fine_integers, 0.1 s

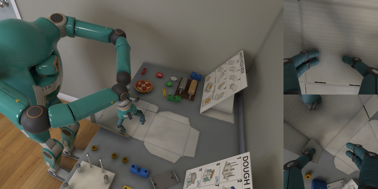R 599 -15 65, 22 14 -97, 69 68 26, 79, tips 0 -48 146, 12 48 147, -12 48 147. L 504 99 7, 1 1 -100, 1 -100 -1, 54, tips 0 36 133, 12 -35 135, -12 -35 135. Base. Camera 790 -546 798, -21 70 -68, 94 34 7
59888,-1482,6537,11526,27442,3269,7904,0,-4839,14610,1152,4775,14683,-1151,4775,14683,50417,9948,727,-31342,-157,-193,5435,0,3618,13308,1152,-3523,13489,-1151,-3531,13475,0,0,0

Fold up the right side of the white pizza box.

59819,-1700,6352,11525,27437,3271,8019,0,-4911,14592,1151,4766,14691,-1151,4766,14691,50256,9933,-310,-31371,-157,-141,5596,0,3818,13508,1151,-3429,13491,-1151,-3482,13686,-18,-15,-1
